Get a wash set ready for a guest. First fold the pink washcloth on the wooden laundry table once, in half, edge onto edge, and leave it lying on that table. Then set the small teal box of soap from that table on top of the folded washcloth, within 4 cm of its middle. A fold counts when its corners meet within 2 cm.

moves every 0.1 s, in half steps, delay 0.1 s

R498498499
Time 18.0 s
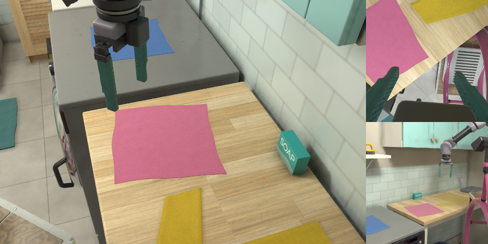C543 R478598375500600500455500411080e430482308

R495504506500498500500
R491512518500494500491
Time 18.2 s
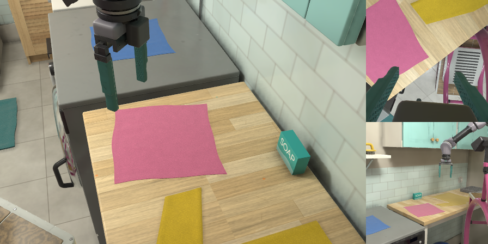C543 R478598375500600500455500411080e430482308

R486526538500488500500
R478540556500484500492
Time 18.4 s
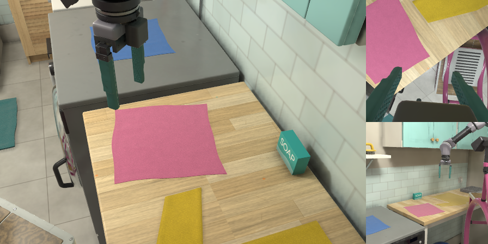C543 R477599377500600500458500409071e431482310

R473550571500480500500
R469556579500478500493
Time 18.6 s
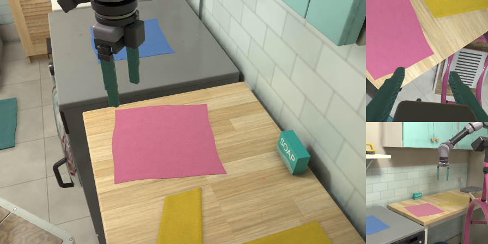C543 R475604384500600500464500407064e433484314

R468558580501476498500
R468558580501476498493
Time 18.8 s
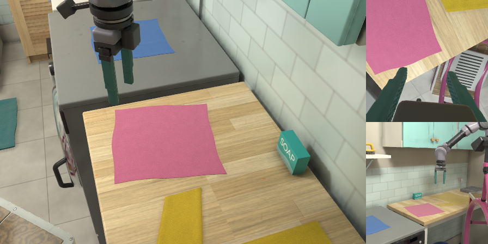C543 R471611392499600499472499404057e435488321

R468558580500476500500
R468558580502476501492
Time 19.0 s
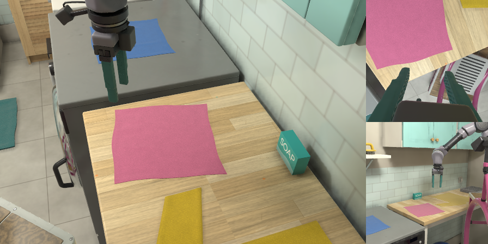C543 R468617401500600499480499402050e436493328

R469556579503476499500
R469556579503476499494
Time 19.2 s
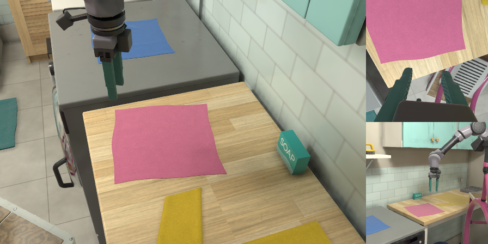C543 R465623409500600500489500401042e438499336

R469556579500476500500
R472554573500478500497
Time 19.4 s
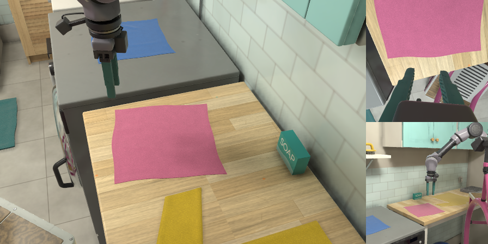C543 R462629417500600500498500400036e438505342

R474544561501482498500
R484530541503488499500
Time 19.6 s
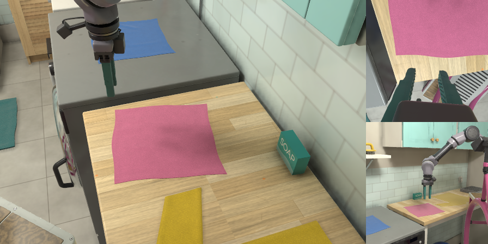C543 R459635425500600499506499400033e439511349

R489514521503492499500
R496502507
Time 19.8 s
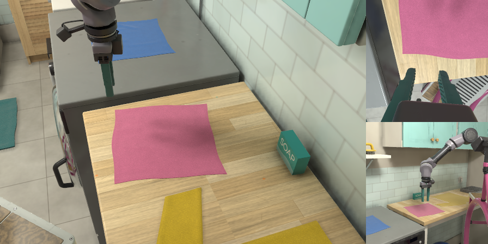C543 R457638429500600500510500400033e439516353

hold
hold
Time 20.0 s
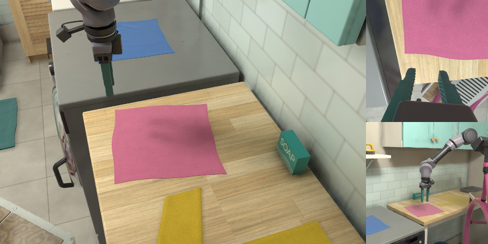C543 R457638429500600500511500401033e438516354

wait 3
R499496497
hold
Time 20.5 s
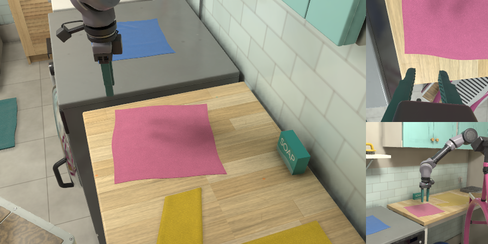C543 R457638429500600500510500401033e438516353

hold
R498500499
R502508505
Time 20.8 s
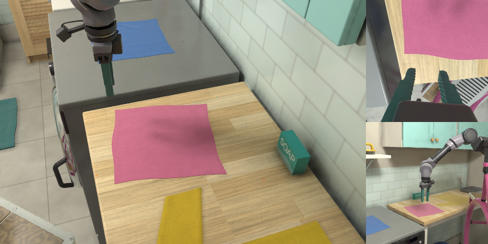C543 R457638429500600500510500401033e439516353

R509522513500498500497
R518542527
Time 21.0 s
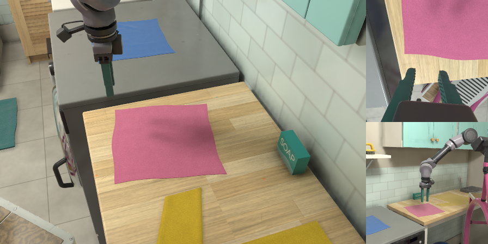C543 R457639430500600500510500401033e439517354

R525560539500498500500
R529570544500496500500
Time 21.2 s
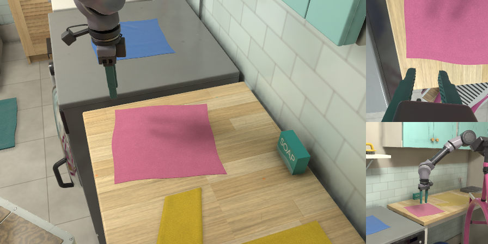C543 R459643432500600500511500401030e440521356

R528568541
R522550531
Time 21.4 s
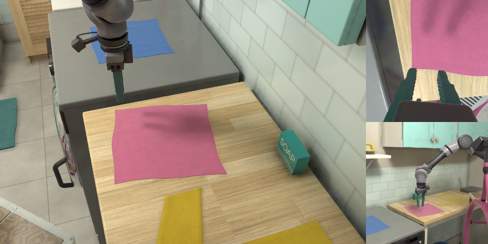C543 R462650437500600500512500401030e442530361

R512532520501498498500
R506512510
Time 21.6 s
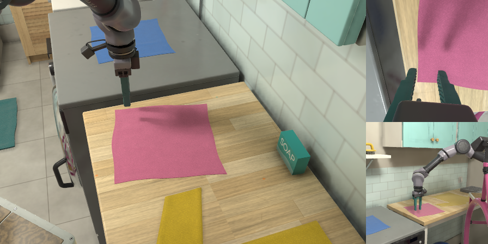C543 R465657441500600500513500401030e444537364

hold
hold
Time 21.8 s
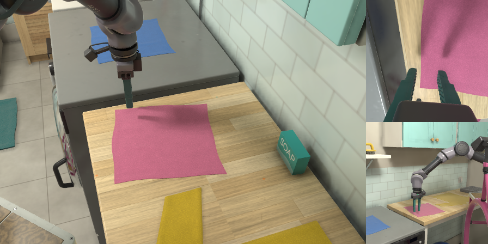C543 R466659442500600500514500401030e444539365

R496498498
hold
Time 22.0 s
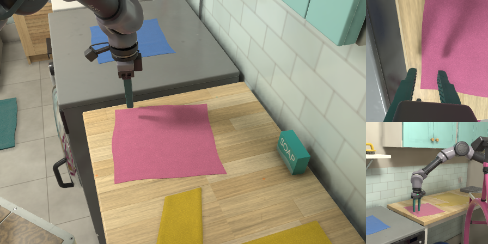C543 R466658442500600500514500401030e444539365

hold
hold
hold
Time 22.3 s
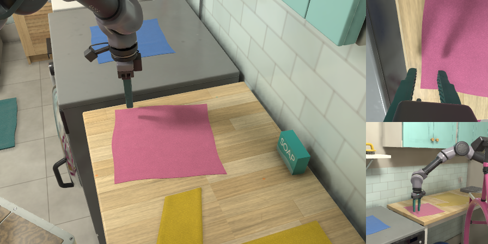C543 R466659442500600500514500401030e444539365

hold
R497506501
R497516501
R497528501
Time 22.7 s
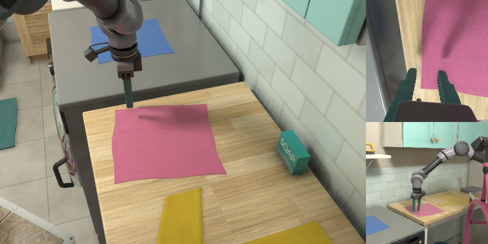C543 R466659442500600500514500401030e444539366

R498530499
R498528499
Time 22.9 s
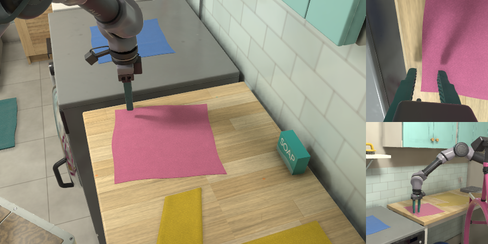C543 R466662442500600500514500401030e444542366

R500522500
R498512499
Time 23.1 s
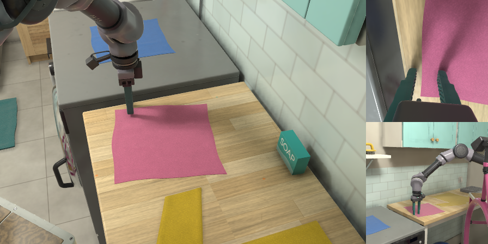C543 R466665443500600500514500401030e445544367

R498504499500500500497
hold
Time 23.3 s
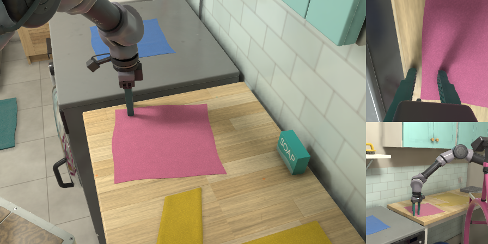C543 R466666443500600500514500401030e445545368

R498504499502500501497
hold
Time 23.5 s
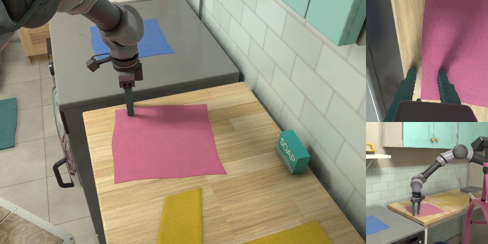C543 R466666443500600499514499401030e445545368

hold
hold
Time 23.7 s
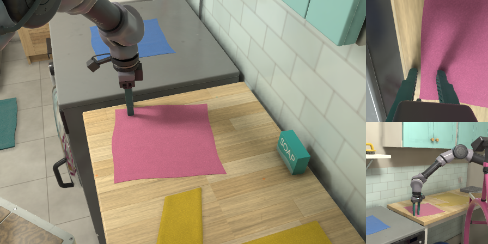C543 R466666443500600500514500401027e445545367

hold
R498502499500500500493
R498502499500500500483
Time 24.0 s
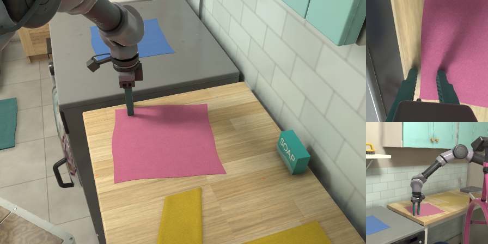C543 R466666443500600500514500401027e445545367

R499502497
R498502495502500501495
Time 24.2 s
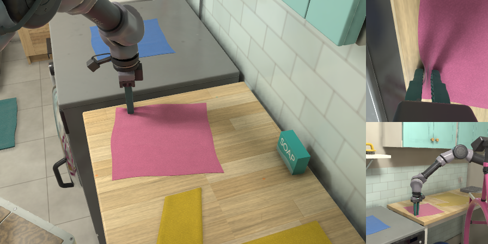C543 R466666443500600499514499401010e445545368

R498502495502500501495
R499502493
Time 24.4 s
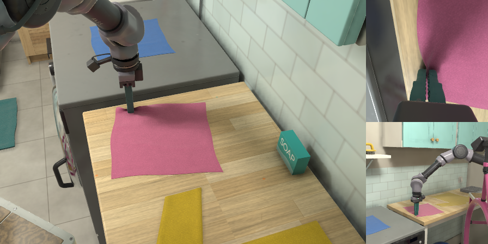C543 R466666442500600500514500401003e445544367

R499502493
R499502493
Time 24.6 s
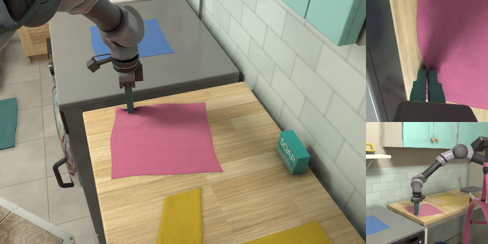C543 R466666442500600500514500401003e445544367

hold
hold
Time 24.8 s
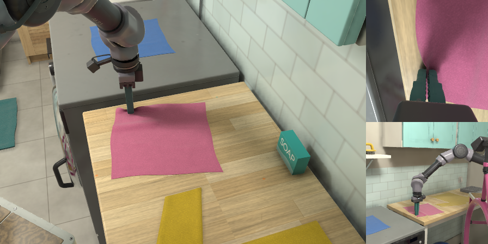C543 R466666442500600500514500401003e445544367

hold
R500488496
R498470495
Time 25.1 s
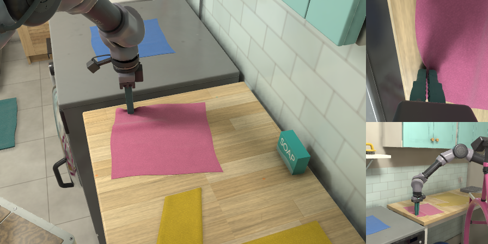C543 R466666442500600500514500401003e445544367

R499446493
R498432486
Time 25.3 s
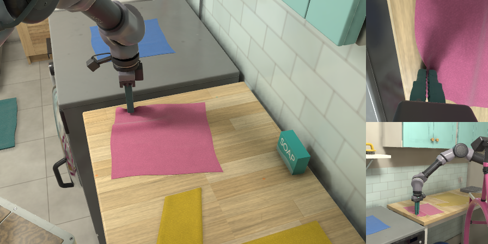C543 R466664441500600500514500401003e445542366

R502422474
R501420462501500498500
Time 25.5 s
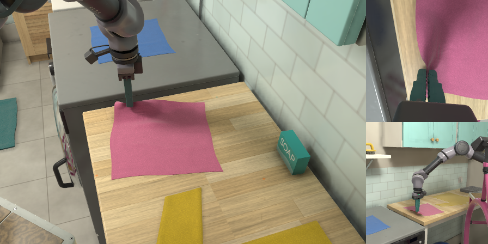C543 R466657440500600500514500401003e445536364

R502428447503500499500
R503440432504500500500
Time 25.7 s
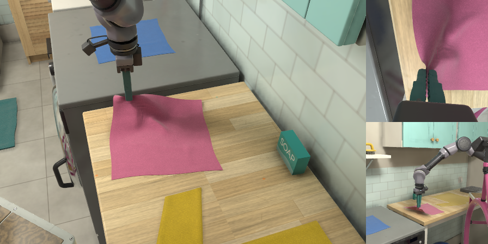C543 R467649436500600501514501401003e444529360

R508458419506500501500
R505474411508500502500
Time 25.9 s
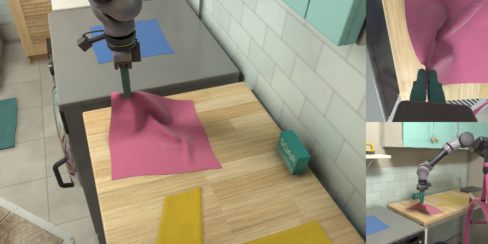C543 R467643429500600503514502401003e445520354

R507496407508500502500
R506512409510500503500
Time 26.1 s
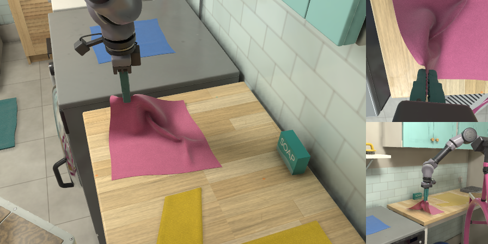C543 R468640420500600506514506401003e446513347

R506526413513500502500
R506536418513500502500
